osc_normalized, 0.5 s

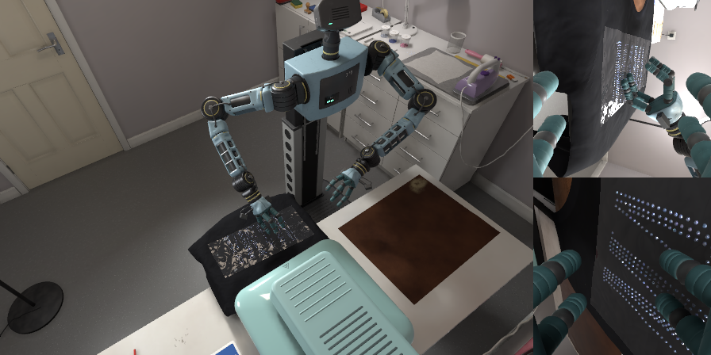R 336 -473 858, 75 13 -65, -63 -11 -76, 54, tips 19 -36 131, 19 34 131, -19 34 131, -19 -36 131. L 374 -213 908, 14 -93 -34, 5 -34 94, 89, tips 19 53 131, 19 -53 131, -19 -53 131, -19 53 131. Camera 995 -825 1991, -59 31 -74, 53 85 -7

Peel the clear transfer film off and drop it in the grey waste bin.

[0.059, 0.199, -0.002, 0.004, 0.001, 0.000, -0.09, 0.000, 0.000, 0.000, 0.000, 0.020, 0.006, 0.000, 0.017, 0.004, 0.000, 0.000, 0.000, 0.000, 0.000, 0.000, 0.000, 0.000, 0.000, -0.61, 0.000, 0.000, 0.000, 0.000, 0.000, 0.000, 0.000, 0.000, 0.000, 0.000, 0.000, 0.000]
